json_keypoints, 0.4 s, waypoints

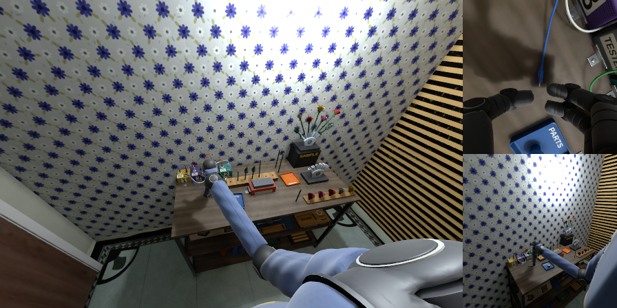R 802 -137 57, 11 0 -99, 71 -70 8, 18, tips 0 -21 159, 15 19 160, -15 19 160. Base. Head -20 38. Camera 138 -34 900, 74 -27 -62, -34 -94 0
{"arm": {"points": [788.5, -136.9, 175.7, 789.0, -124.3, 54.9, 815.5, -150.6, 58.1], "thumb": [0.0, -20.8, 158.7], "index": [15.2, 19.4, 160.1], "middle": [-15.2, 19.1, 159.8]}, "base": [0.0, 0.0, 0.000], "head": [-0.352, 0.666]}

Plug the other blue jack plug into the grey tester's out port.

{"arm": {"points": [831.4, -115.9, 123.5, 818.6, -101.8, 3.6, 843.8, -129.9, 3.5], "thumb": [0.0, -21.0, 159.3], "index": [15.2, 19.2, 160.0], "middle": [-15.2, 18.9, 159.6]}, "base": [0.1, 0.0, 0.000]}
